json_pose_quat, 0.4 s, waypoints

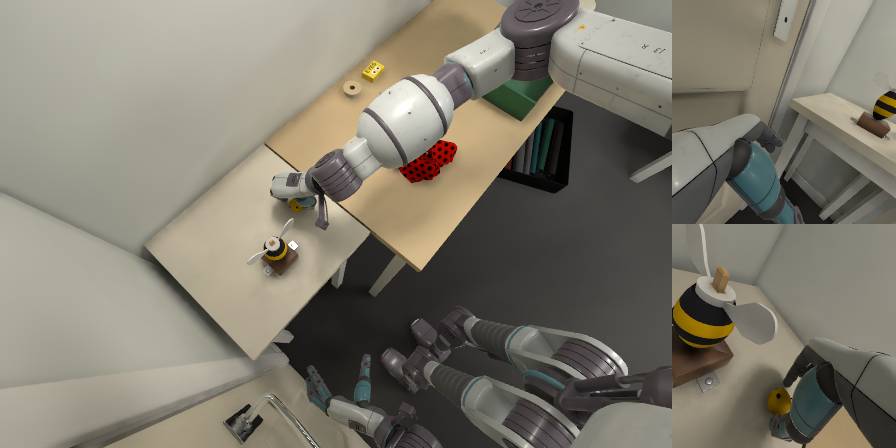R 644 103 834, 7 -12 -99, 87 49 0, 30, tips 21 23 153, 22 94 155, 8 54 93. L 252 295 741, 66 -40 -64, -49 -87 4, 119, tips 21 14 152, 30 -130 154, 6 -130 154. Base. Camera 308 281 1611, 26 -26 -93, -67 -74 2
{"right": {"position": [0.644, 0.103, 0.834], "rotation": [0.061, 0.504, 0.861, -0.034], "gripper": 0.030, "thumb": [0.021, 0.023, 0.153], "index": [0.022, 0.094, 0.155], "middle": [0.008, 0.054, 0.093]}, "left": {"position": [0.252, 0.295, 0.741], "rotation": [0.123, 0.879, -0.221, 0.404], "gripper": 0.119, "thumb": [0.021, 0.014, 0.152], "index": [0.030, -0.130, 0.154], "middle": [0.006, -0.130, 0.154]}, "base": [0.000, 0.000, 0.000]}

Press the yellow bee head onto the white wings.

{"right": {"position": [0.644, 0.102, 0.830], "rotation": [0.061, 0.504, 0.861, -0.033], "gripper": 0.022, "thumb": [0.021, 0.027, 0.153], "index": [0.022, 0.086, 0.155]}}
